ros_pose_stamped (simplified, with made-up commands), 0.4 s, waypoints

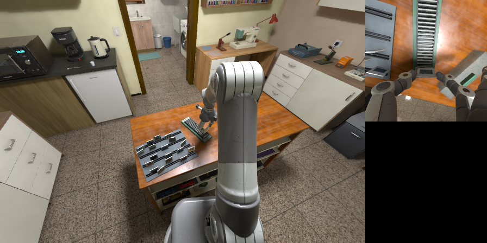R 621 -56 119, 4 -6 -100, 58 -81 7, 45, tips 0 -35 176, 30 127 155, 0 34 179, -30 127 155. Camera 20 151 832, 68 -5 -73, -7 -100 0
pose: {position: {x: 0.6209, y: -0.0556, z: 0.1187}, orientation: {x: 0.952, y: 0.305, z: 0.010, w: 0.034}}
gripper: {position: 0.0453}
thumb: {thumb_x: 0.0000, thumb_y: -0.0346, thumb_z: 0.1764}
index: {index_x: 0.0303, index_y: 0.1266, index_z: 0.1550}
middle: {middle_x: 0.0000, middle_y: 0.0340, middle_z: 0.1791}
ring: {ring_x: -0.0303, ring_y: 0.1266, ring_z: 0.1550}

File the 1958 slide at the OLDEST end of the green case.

pose: {position: {x: 0.6172, y: -0.0518, z: 0.0957}, orientation: {x: 0.950, y: 0.304, z: 0.026, w: 0.069}}
gripper: {position: 0.0302}
thumb: {thumb_x: 0.0000, thumb_y: -0.0284, thumb_z: 0.1751}
index: {index_x: 0.0303, index_y: 0.1258, index_z: 0.1549}
middle: {middle_x: 0.0000, middle_y: 0.0244, middle_z: 0.1768}
ring: {ring_x: -0.0303, ring_y: 0.1258, ring_z: 0.1549}
